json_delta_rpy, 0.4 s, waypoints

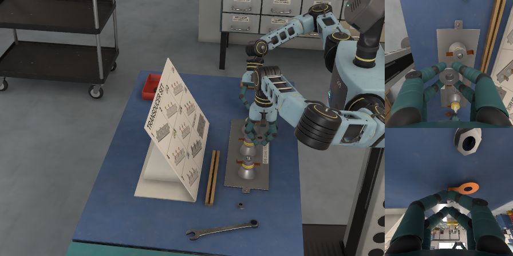R 362 -236 29, 8 57 -82, -99 15 0, 0, tips 19 -8 129, 19 4 128, -19 5 130, -19 -6 130. L 362 112 137, 0 0 -100, 99 -11 0, 8, tips 20 12 129, 19 -12 129, -19 -15 130, -19 15 130. Base. Camera 565 1517 1164, 1 -82 -58, -100 -2 2

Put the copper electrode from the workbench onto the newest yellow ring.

{"right": {"position": {"x": 5.6, "y": 16.5, "z": 63.2}, "rotation": {"roll": 0.0, "pitch": -0.1, "yaw": 0.2}, "thumb": {"thumb_x": 0.0, "thumb_y": 8.1, "thumb_z": -3.7}, "index": {"index_x": 0.0, "index_y": -12.4, "index_z": -6.6}, "middle": {"middle_x": 0.0, "middle_y": -17.1, "middle_z": -9.6}, "ring": {"ring_x": 0.0, "ring_y": 17.1, "ring_z": -9.5}}, "left": {"position": {"x": 0.0, "y": -0.1, "z": 0.3}, "grip": 0.00, "thumb": {"thumb_x": -1.0, "thumb_y": -6.6, "thumb_z": -2.8}, "index": {"index_x": 0.0, "index_y": 11.3, "index_z": -4.5}, "middle": {"middle_x": 0.0, "middle_y": 13.3, "middle_z": -5.4}, "ring": {"ring_x": 0.0, "ring_y": -13.3, "ring_z": -5.4}}, "base": {"forward": 0.1, "left": 0.0, "turn_left": 0.0}}
